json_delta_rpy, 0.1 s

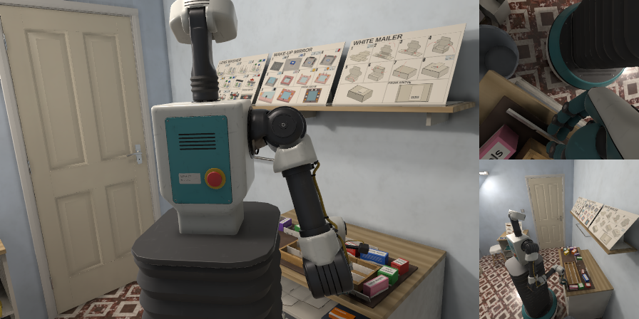R 251 -357 40, 52 -42 -74, -58 46 -67, 6, tips 15 36 124, 24 57 125, 6 58 125, -10 40 66, -21 39 59. Base. Camera -791 -233 699, 96 19 -21, 19 -98 -6

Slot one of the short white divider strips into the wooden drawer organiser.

{"arm": {"position": {"x": 0.8, "y": -0.9, "z": 0.1}, "rotation": {"roll": 0.2, "pitch": 0.4, "yaw": 0.2}, "grip": 0.06}}
